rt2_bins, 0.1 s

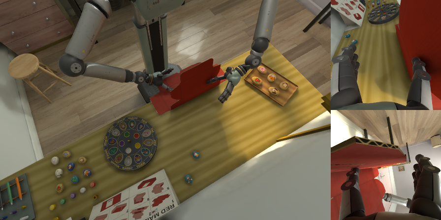R 329 -84 23, 24 82 -52, -94 33 10, 126, tips 0 -75 145, 23 74 146, 0 74 147, -23 74 147. L 566 63 141, 2 -87 -50, -94 15 -30, 126, tips 0 74 146, 23 -74 147, 0 -74 147, -23 -74 147. Base. Camera 804 -359 976, -31 13 -94, 49 87 -4

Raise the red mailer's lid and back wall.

0 128 128 128 128 128 128 1 128 128 128 128 128 128 128 128 128 128 128 128 117 127 120 128 128 128 0 128 128 128 128 128 128 128 128 128 128 128 128 128 128 128
